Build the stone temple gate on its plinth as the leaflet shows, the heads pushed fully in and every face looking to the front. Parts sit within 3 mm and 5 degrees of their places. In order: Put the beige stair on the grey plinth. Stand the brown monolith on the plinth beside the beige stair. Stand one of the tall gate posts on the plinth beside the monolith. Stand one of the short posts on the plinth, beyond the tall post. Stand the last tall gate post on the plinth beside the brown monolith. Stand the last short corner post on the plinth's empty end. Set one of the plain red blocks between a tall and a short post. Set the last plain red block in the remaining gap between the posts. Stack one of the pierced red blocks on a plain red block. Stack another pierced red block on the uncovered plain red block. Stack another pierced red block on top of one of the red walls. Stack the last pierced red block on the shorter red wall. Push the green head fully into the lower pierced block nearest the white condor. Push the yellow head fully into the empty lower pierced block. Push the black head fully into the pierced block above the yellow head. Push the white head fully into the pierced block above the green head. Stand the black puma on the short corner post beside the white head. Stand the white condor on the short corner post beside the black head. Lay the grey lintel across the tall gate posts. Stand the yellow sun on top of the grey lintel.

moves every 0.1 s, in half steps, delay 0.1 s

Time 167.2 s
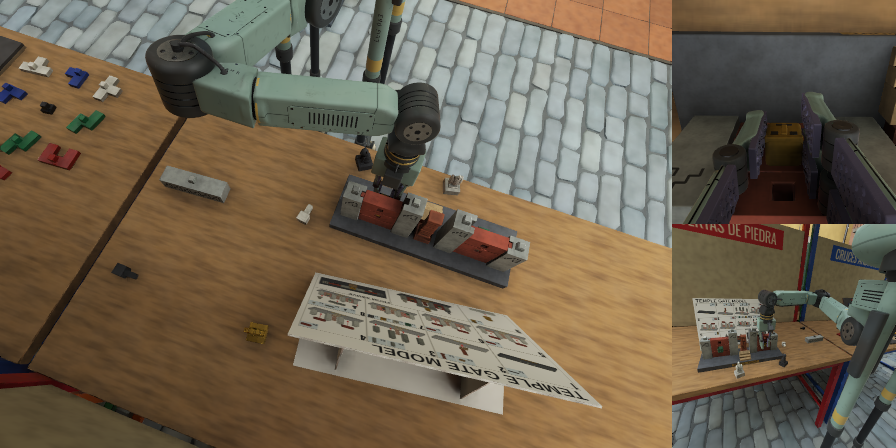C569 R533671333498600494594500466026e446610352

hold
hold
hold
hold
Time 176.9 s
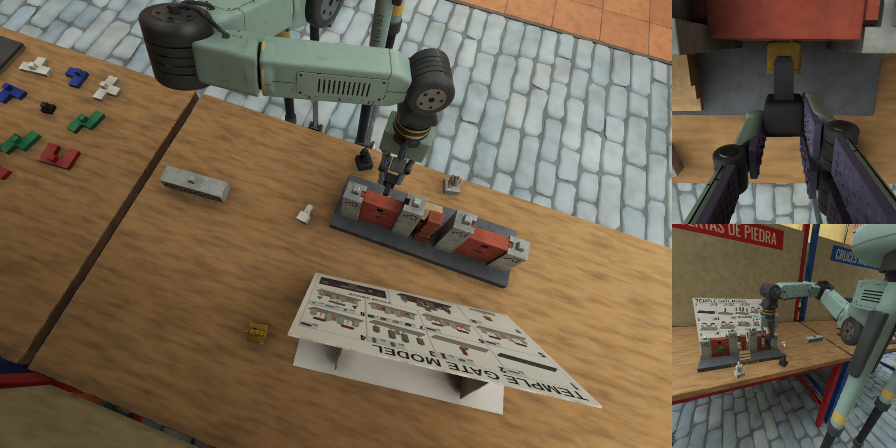C569 R536663341497600493406500534023e448598354

hold
R498500498
R499500494
R497500491
R497500491498502500500
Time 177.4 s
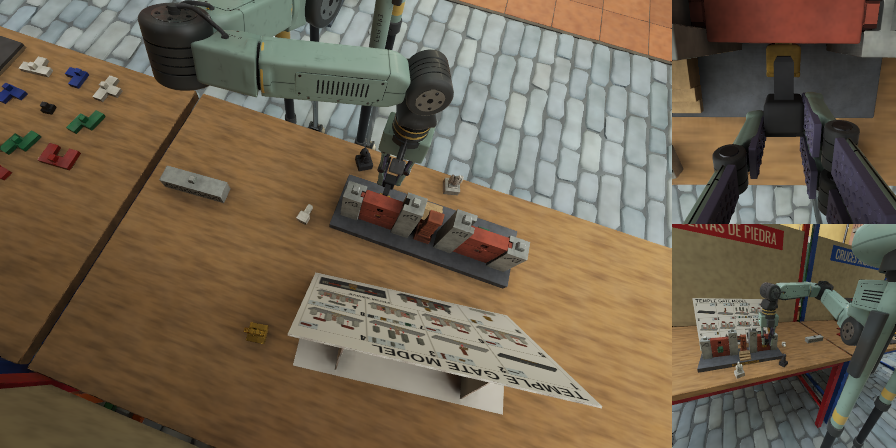C569 R536663340498600493406500534023e447598354

R495500491
R496500489
R496500489
R498500489
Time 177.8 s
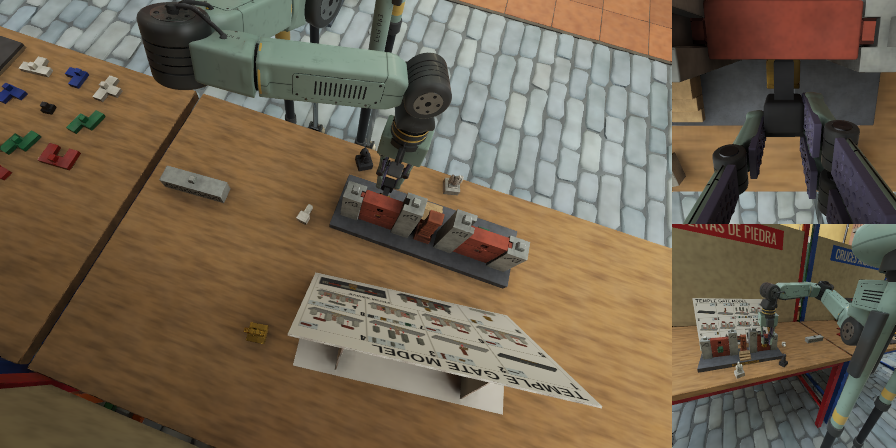C569 R535663338498600492406501535023e447598355

R498500489
R496500489
R495500491
R495500491
